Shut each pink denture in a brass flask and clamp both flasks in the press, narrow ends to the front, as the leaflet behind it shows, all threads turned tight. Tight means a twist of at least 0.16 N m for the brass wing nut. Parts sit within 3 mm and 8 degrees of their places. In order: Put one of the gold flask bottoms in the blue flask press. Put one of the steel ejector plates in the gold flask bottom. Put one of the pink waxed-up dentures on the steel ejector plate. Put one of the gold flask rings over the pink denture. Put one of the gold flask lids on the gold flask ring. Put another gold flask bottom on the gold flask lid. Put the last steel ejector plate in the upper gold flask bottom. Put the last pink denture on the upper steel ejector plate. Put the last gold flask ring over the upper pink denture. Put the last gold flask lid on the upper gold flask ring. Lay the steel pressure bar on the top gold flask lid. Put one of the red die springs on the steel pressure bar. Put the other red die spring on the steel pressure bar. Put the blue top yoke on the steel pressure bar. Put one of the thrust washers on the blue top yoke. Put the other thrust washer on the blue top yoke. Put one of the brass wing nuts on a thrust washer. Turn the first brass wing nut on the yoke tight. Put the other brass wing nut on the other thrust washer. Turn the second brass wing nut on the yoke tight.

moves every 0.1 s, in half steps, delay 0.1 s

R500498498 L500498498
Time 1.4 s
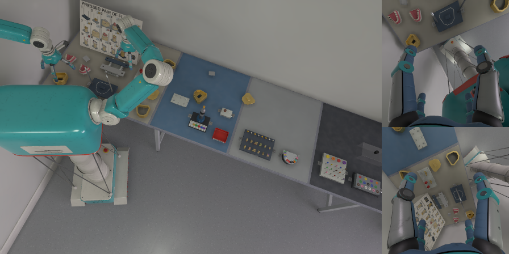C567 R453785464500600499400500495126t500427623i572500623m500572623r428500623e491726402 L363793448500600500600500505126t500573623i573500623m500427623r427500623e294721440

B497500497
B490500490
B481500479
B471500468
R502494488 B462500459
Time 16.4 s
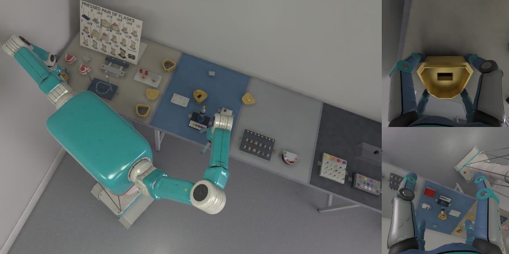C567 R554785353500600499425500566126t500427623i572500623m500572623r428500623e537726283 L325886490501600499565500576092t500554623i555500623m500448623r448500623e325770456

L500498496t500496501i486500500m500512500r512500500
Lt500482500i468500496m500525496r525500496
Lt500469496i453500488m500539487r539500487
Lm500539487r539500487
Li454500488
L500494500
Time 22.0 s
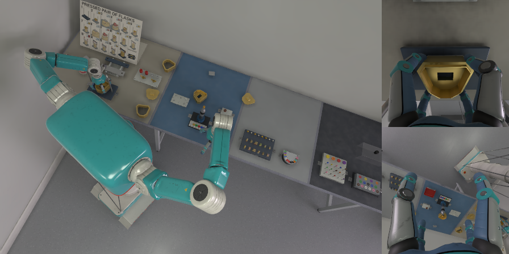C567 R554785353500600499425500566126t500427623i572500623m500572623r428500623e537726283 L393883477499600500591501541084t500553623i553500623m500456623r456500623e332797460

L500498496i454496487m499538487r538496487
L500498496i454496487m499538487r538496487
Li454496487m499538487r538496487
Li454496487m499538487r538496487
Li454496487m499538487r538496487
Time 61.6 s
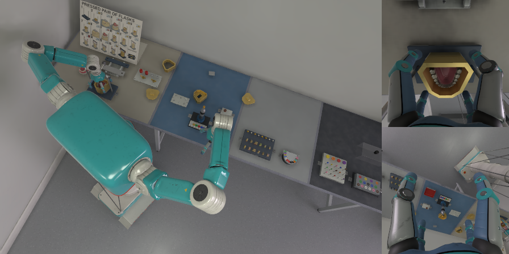C567 R554785353500600499425500566126t500427623i572500623m500572623r428500623e537726283 L394875477500600499591500541112t500563624i563500623m500438623r437500623e333787463

L498410502
L498382502
L498366500
L498368500500500498500
L500386500
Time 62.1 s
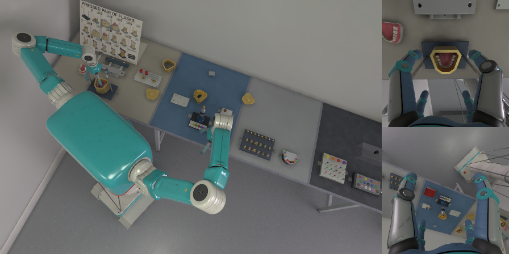C567 R554785353500600499425500566126t500427623i572500623m500572623r428500623e537726283 L393850477500600500591500541111t500562624i563500623m500438623r437500623e330767460

L500416500
L500442500
L498470500
hold
hold
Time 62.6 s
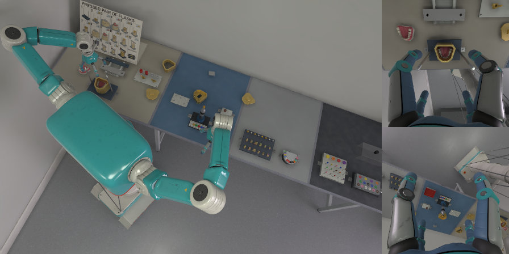C567 R554785353500600499425500566126t500427623i572500623m500572623r428500623e537726283 L393830477501600500591500541111t500562624i563500623m500438623r437500623e330752454

L500498500
hold
B499500499
B491500490
B477501474
R492496490 B462501457
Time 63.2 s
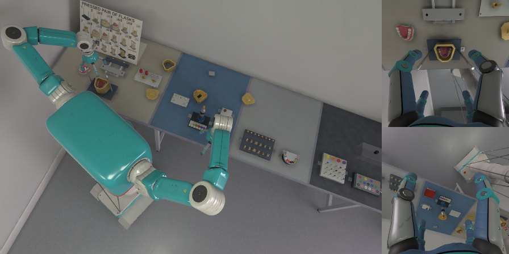C567 R553785350499600499426500567126t500427623i572500623m500572623r428500623e536726281 L394831477500600499592500540111t500562624i563500623m500438623r437500623e329752453

L492494490 B452500446
R492494490 B446500437
L504500502 B444500427
B447500426
B456500434
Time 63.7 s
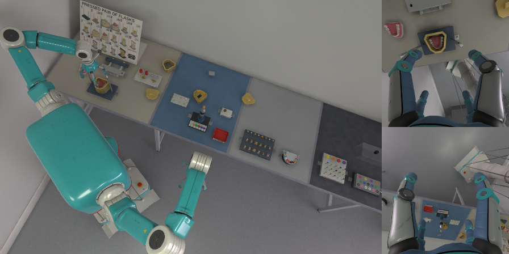C567 R530785309500600500439500579126t500427623i572500623m500572623r428500623e504726247 L396830462500600500597500523111t500562624i563500623m500438623r437500623e329753452

B467499445
B481499460
L504500502 B496499474
R506500506 L502500504 B509500480
B519500477
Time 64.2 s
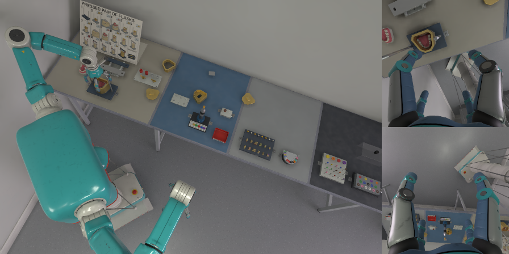C567 R517785286500600500450500587126t500427623i572500623m500572623r428500623e480726226 L405830455501600500599499510111t500562624i563500623m500438623r437500623e335753454

B528500470
B536500462
L504498500 B544500453
B551499442
R502500500 B556498433
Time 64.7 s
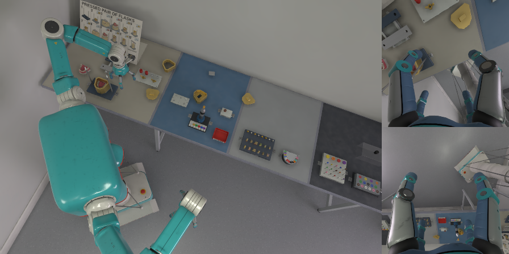C567 R527785278500600500463500593126t500427623i572500623m500572623r428500623e481726223 L441830462500600499600500495111t500562624i563500623m500438623r437500623e369753468

B561497426
R502500496 L504498498 B563496424
B564495425
B565493428
B563492436
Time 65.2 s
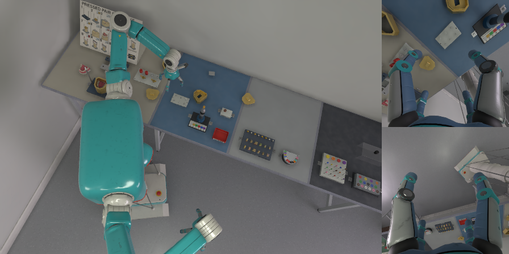C567 R539785257500600500493500600126t500427623i572500623m500572623r428500623e479726218 L511831458500600499594500466111t500562624i563500623m500438623r437500623e441753485

B559491444
B554491453
R498496502 B548489463
L496496500 B540488472
B531487481
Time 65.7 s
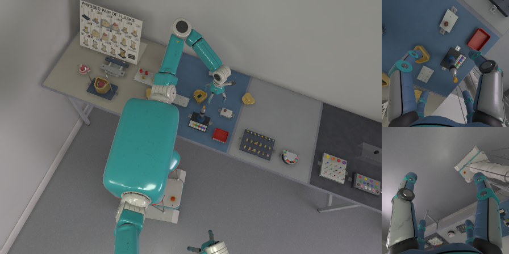C567 R546785237499600500518500598126t500427623i572500623m500572623r428500623e477726216 L570831439500600499582500443111t500562624i563500623m500438623r437500623e513753483

B522486493
R494496504 L492496504500500500500 B513485504
B505484516
B508484528
L494498502 B522486538
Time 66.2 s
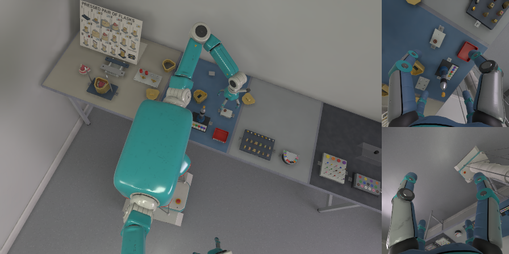C567 R550785232499600500524500597126t500427623i572500623m500572623r428500623e480726215 L585830433499600500579500439111t500562624i563500623m500438623r437500623e535752478

R508500498 B537488560
L516504498 B545489578
R514500502 L508502502 B548489584
B545491582
B535494568
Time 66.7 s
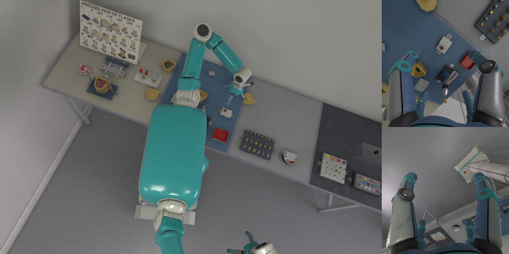C567 R588785238499600500509500600126t500427623i572500623m500572623r428500623e517726211 L592831442499600499587500451111t500562624i563500623m500438623r437500623e536752479

B522495552
hold
L494496500
R486494498 L492494498
R492496498
